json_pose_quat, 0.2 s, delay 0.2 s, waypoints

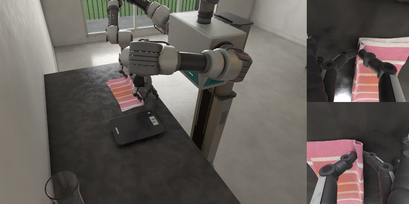R 331 -286 29, 0 -1 -100, -100 1 0, 0, tips 0 -9 145, 23 83 143, 0 8 148, -23 78 145. L 332 -39 28, 0 -1 -100, 100 0 0, 0, tips 0 10 145, 23 -77 146, 0 -8 147, -23 -78 145. Base. Camera 666 815 699, -34 -72 -60, -91 40 3
{"right": {"position": [0.331, -0.286, 0.029], "rotation": [0.003, 0.704, -0.710, 0.001], "gripper": 0.000, "thumb": [0.000, -0.009, 0.145], "index": [0.023, 0.083, 0.143], "middle": [0.000, 0.008, 0.148], "ring": [-0.023, 0.078, 0.145]}, "left": {"position": [0.332, -0.039, 0.028], "rotation": [0.002, 0.708, 0.706, -0.002], "gripper": 0.000, "thumb": [0.000, 0.010, 0.145], "index": [0.023, -0.077, 0.146], "middle": [0.000, -0.008, 0.147], "ring": [-0.023, -0.078, 0.145]}, "base": [0.000, 0.000, 0.000]}

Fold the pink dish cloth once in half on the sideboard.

{"right": {"position": [0.330, -0.287, 0.029], "thumb": [0.000, 0.001, 0.141], "middle": [0.000, -0.008, 0.140]}, "left": {"position": [0.332, -0.038, 0.029], "rotation": [0.003, 0.708, 0.706, -0.002], "gripper": 0.001, "thumb": [0.000, 0.000, 0.141], "middle": [0.000, 0.007, 0.141], "ring": [-0.023, -0.079, 0.145]}, "base": [0.000, 0.001, 0.000]}
